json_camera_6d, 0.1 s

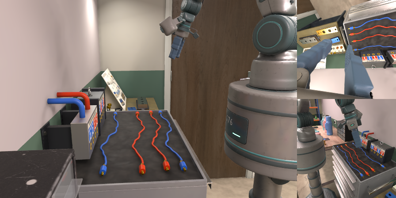R 122 -216 1153, -31 88 36, -43 21 -88, 41. Camera 1336, 0 -97 -24
{"arm": {"position": [0.122, -0.216, 1.153], "rotation": [0.850, 0.424, -0.312, -0.429, 0.213, -0.878], "gripper": 0.041}}

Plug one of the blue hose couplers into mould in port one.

{"arm": {"position": [0.123, -0.190, 1.160], "rotation": [0.850, 0.424, -0.312, -0.429, 0.213, -0.878], "gripper": 0.041}}
